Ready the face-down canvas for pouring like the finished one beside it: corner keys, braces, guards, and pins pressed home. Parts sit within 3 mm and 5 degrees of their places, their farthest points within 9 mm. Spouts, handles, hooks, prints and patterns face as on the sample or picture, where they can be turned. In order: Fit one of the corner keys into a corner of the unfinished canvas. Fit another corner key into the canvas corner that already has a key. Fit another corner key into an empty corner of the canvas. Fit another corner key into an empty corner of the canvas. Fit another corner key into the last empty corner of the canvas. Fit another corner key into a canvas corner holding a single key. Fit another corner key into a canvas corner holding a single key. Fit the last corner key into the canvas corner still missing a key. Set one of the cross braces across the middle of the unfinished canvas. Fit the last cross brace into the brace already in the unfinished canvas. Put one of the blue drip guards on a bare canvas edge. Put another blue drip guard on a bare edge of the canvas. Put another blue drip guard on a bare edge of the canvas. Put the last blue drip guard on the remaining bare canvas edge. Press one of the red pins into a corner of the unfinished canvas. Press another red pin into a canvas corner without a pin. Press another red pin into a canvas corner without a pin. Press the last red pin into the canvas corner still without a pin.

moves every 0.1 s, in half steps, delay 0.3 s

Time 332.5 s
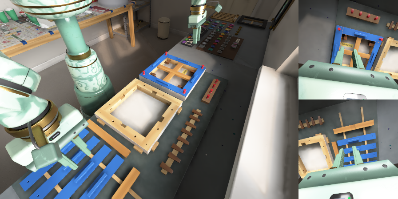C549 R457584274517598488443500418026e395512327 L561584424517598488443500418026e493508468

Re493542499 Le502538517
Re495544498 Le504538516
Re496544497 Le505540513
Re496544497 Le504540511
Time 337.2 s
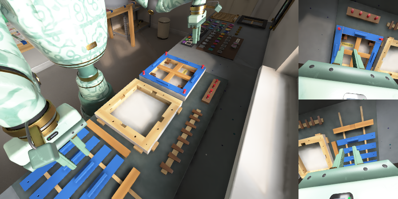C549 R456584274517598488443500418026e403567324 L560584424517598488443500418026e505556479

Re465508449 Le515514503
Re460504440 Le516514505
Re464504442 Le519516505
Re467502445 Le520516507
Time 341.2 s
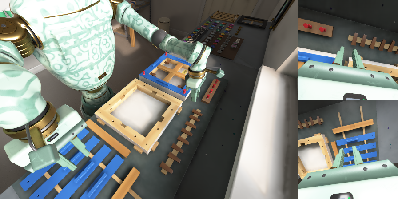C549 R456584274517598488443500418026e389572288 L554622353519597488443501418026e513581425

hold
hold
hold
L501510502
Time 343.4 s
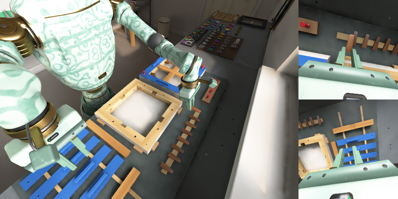C549 R457584274517598489443500418026e389572288 L545624345521597486443501418019e508583419

L374498453e450506459
L372500454e444504456
L376500454e441500455
L394500461
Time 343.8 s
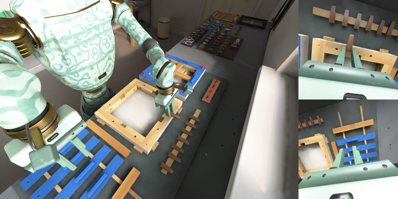C549 R456584274517598489443500418026e389572288 L519624335521597486443501418019e499587412

L417498470500502500500e462490468
L452502483e484486484
L478508494e499490494
Le503496498
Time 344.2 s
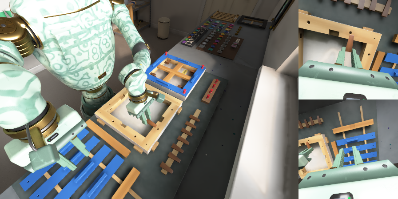C549 R456584274517598489443500418026e389572288 L495624326521597486443501418019e487587403

L500502500
L500498500
hold
hold
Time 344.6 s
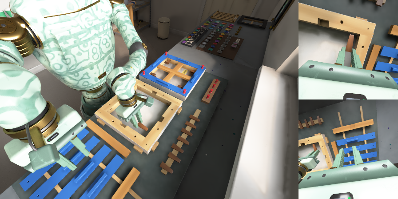C549 R456584274517598489443500418026e389572288 L488625323521597486443501418019e486586401

hold
L500512500
L500526500
L500540500
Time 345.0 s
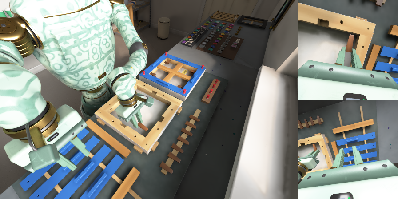C549 R456584274517598489443500418026e389572288 L488625323521597486443500418019e486585401

L502546499
L505534497
L510514494
L514502492
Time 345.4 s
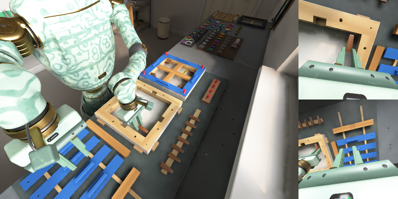C549 R456584274517598489443500418026e389572288 L488631323521597486443501418019e485587402

L514498492
L516498491
L519498489
hold
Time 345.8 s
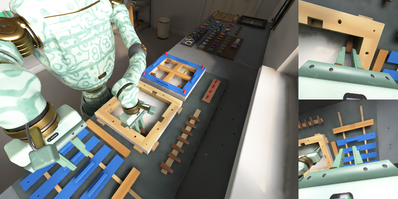C549 R456584274517598488443500418026e389572288 L490635322520597486443500418019e484587401

hold
hold
L507500501
L501498502
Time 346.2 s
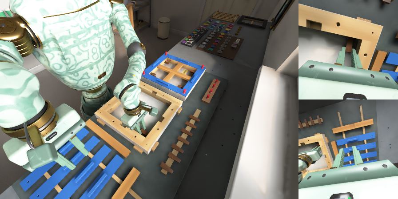C549 R456584274517598488443500418026e389572288 L491635321519597487442500418019e483585400

hold
L501498502501500497510
L501498502501500497505
hold
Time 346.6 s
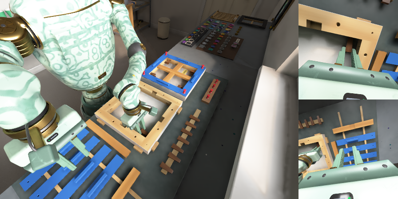C549 R457584274517598489443500418026e389572288 L491635320520597486442500418019e484586400

hold
L497500504
L490500508
L484500513500498500500
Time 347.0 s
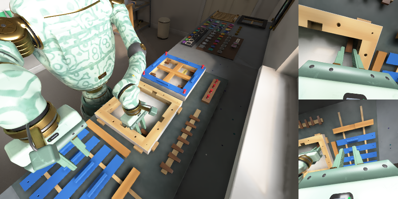C549 R457584274517598489443500418026e389572288 L491634321521597486442501418024e484586400

L481498515
L483500514
L489500509
hold
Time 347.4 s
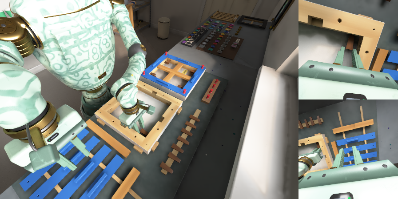C549 R456584274517598489443500418026e389572288 L489635322521597486443501418024e484587401

hold
L498498501500500500476
hold
hold
hold
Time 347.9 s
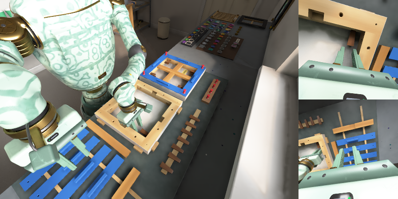C549 R456584274517598489443500418026e389572288 L487635324521597487443501418024e484589402

L502500499
L508498498
L515498494
L522498490
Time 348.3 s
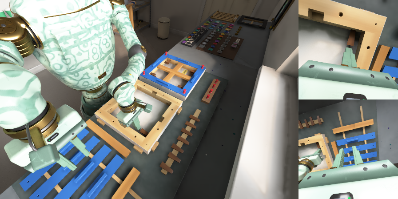C549 R456584274517598489443500418026e389572288 L487635324521597487443501418000e484589402

L524498489
L533498486
L537500484
L532500487
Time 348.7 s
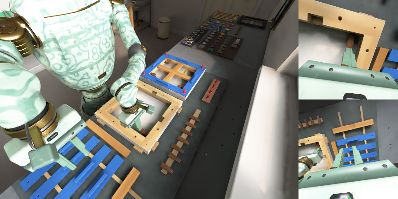C549 R456584274517598488443500418026e389572288 L489634322520597487443501418000e484588401

hold
hold
hold
L510504501
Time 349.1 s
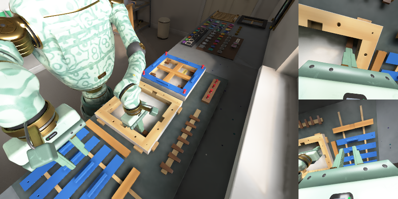C549 R456584275517598488443500418026e389572288 L491634321519597488443501418000e483585400

L501502506
L494490506
L490468506
L490440506e513486499
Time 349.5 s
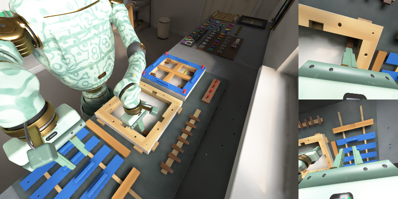C549 R456584274517598488443500418026e389572288 L491634321520597487443501418000e483585400

L496424505
L501434502
L500454500e509474495
L498476501e508482498
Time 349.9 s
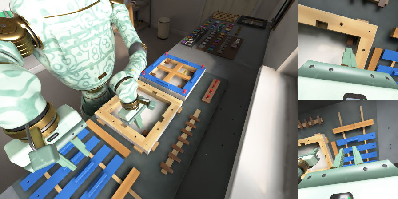C549 R456584274517598489443500418026e389572288 L490626322521597486443501418000e485586401

hold
hold
hold
R498496501 L500496500
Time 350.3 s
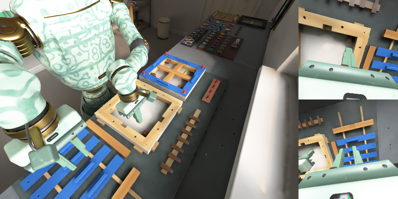C549 R456584274517598489443500418026e389572288 L490618322521597486443501418000e487581399

Re500498496 Le505506497
Re500498491 Le509516495
Re499500487 L501500502e512526493
Re499500487 Le512524493
R499498503e500502488 L498498501e511522491
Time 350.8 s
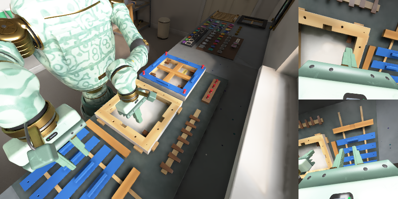C549 R456584274517598488443500418026e389572287 L490617322521597486443501418000e487581399

R498498501e500502491 L498500501e508518493
R500500500 Le505510497
hold
hold
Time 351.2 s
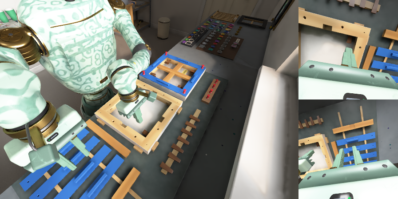C549 R456584274517598488443500418026e389572285 L490618322521597486443501418000e490586398

hold
hold
hold
L504490503
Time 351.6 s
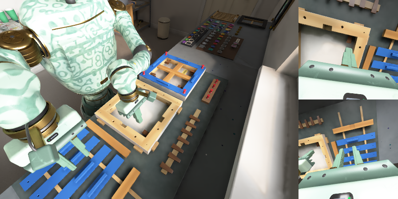C549 R456584274517598489443500418026e389572284 L490618322521597486443501418000e490587397

L512480505500500500526e518482504
L534482511e537474514
L561492519e547482527
L592498529
L609500536
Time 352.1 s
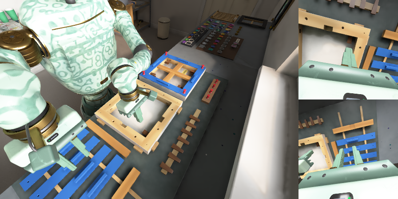C549 R457584274517598489443500418026e389572284 L491616322521597486443501418000e492585397

L620498539
L623498540
L624498539
L622500538e527496528
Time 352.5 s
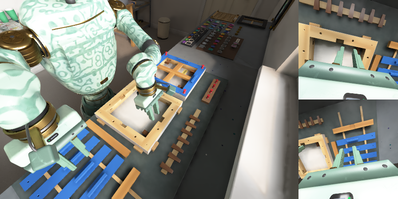C549 R457584274517598489443500418026e389572284 L508615328521597487443501418026e502583404

L611510535
L594526530
L566546521
L539564513
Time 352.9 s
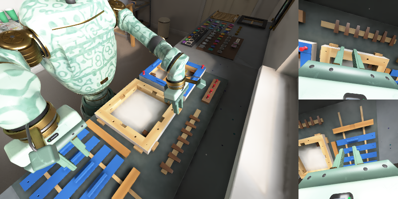C549 R457584274517598489443500418026e389572284 L534615336521597487443501418026e510582411

L515562506
L503544501
L500522500
L497506499
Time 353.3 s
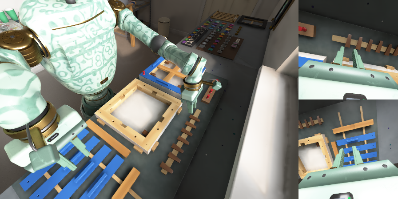C549 R457584274517598489443500418026e389572284 L549624341520597487443501418026e512584414

hold
hold
hold
hold
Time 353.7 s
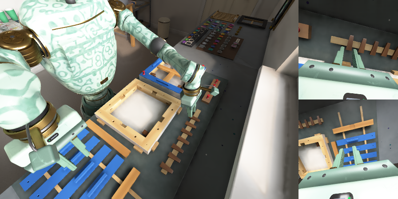C549 R457584274517598489443500418026e389572284 L549630341521597487443501418026e511586415

hold
L498498501
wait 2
L500512500
L499524498499500498500
L499528498
L500522500
hold
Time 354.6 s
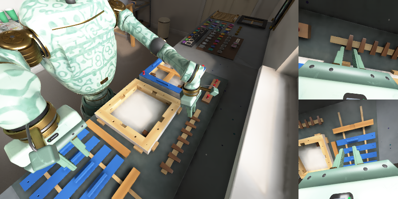C549 R457584274517598489443500418026e389572284 L549631341521597487443501418026e511586415

L498502501500500500474
hold
hold
hold
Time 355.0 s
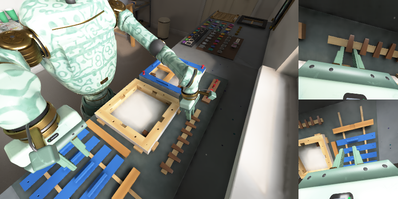C549 R457584274517598489443500418026e389572284 L549636340522597486443501418026e510588415

hold
L498486501
L496470500498502501500
L484450495498514501500
L467442491500530500500
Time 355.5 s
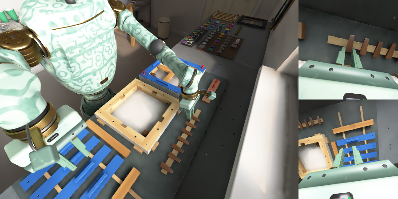C549 R457584274517598489443500418026e389572284 L549635340522597487443501418019e510588415

L441452480502552499500
L417472473500572500500
L403490469500586500500
L397496468500590500500
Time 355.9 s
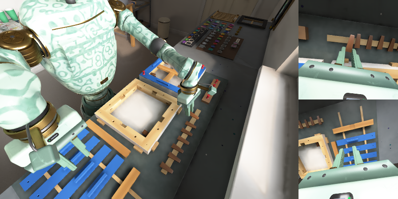C549 R457584274517598489443500418026e389572284 L544626339519597483432501427019e511587415

L394500470501592502500
L394500470501592502500
L398500472500588500500
L406500474500582500500
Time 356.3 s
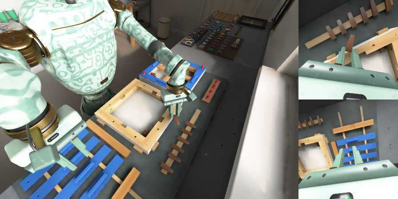C549 R457584274517598489443500418026e389572284 L524623332506597475402501480019e509590415

L423498481500566500500
L444498485500550500500
L468504492500530500500
L485508497
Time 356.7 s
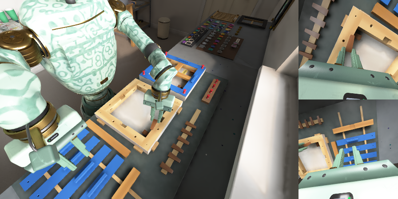C549 R457584274517598489443500418026e389572284 L504624326490597477408500540019e503590409

L496506500500502500500
hold
hold
L498500501500500500500
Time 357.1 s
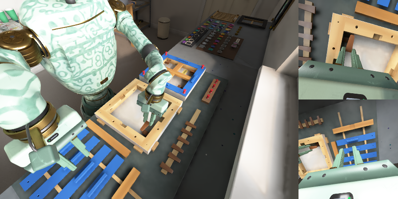C549 R457584274517598489443500418026e389572284 L498625324486597479417500556019e500590405

hold
L500508500
L501522502498496501500
L499530498
L497530495498496501500
L492520490
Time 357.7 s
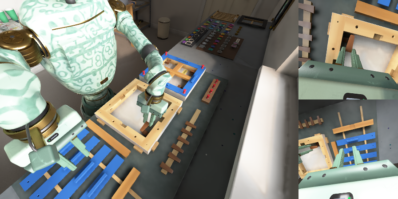C549 R457584274517598489443500418026e389572284 L498626324486597479417500556019e500590405

L490510490499498498500
L488500486
L485498485
hold
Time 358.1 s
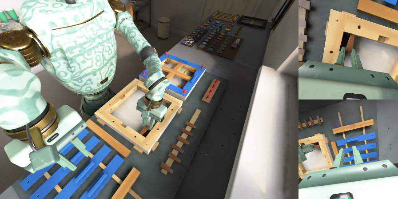C549 R457584274517598489443500418026e389572284 L497632323486597478416500554019e498593406

L495498496
L500498500
hold
L497498499498500501510
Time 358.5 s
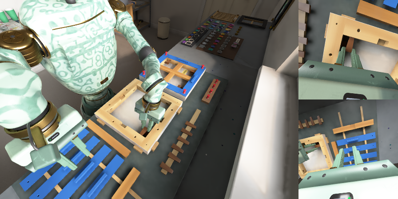C549 R457584274517598489443500418026e389572284 L496632322487597479416500554019e496592404

L497498499498500501505
hold
hold
L503498505
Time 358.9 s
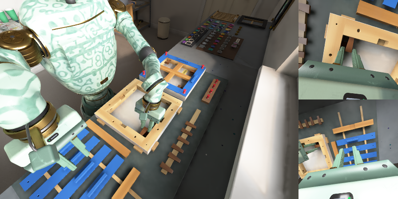C549 R457584274517598489443500418026e389572284 L496632321486597478416500554028e497592404

L509498511502502499500
L512498518502504499500
L513498520502506499500
L510498517
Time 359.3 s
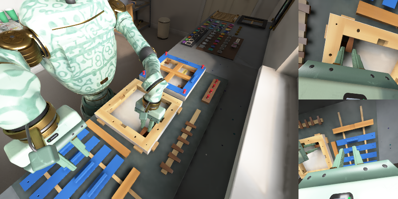C549 R457584274517598489443500418026e389572284 L496632322486597478416500554024e497593404

hold
hold
hold
L500498500500500500476
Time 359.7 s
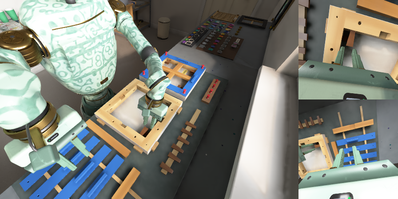C549 R457584274517598489443500418026e389572284 L499631325486597479417500556024e499594407

hold
hold
L498500501
L495500498
L489498492
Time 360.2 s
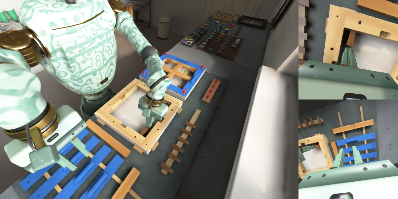C549 R457584274517598489443500418026e389572284 L499631325486597479417500556000e499594407

L485496485
L483498482
L478498478
L475498475
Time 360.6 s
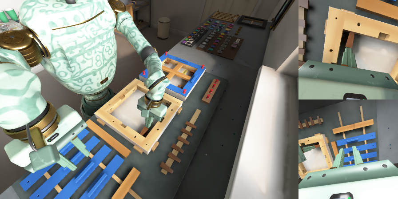C549 R457584274517598489443500418026e389572284 L498631324486597480417500556000e499593406

L477496479
hold
hold
hold
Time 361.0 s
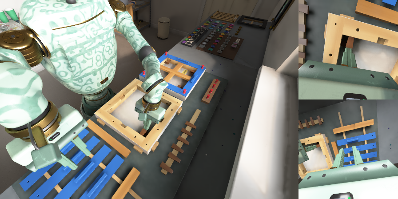C549 R457584274517598489443500418026e389572284 L496632322487597481417500556000e496591403

L492498498
L500496504
R497500499 L505484509
L509470509498496501526
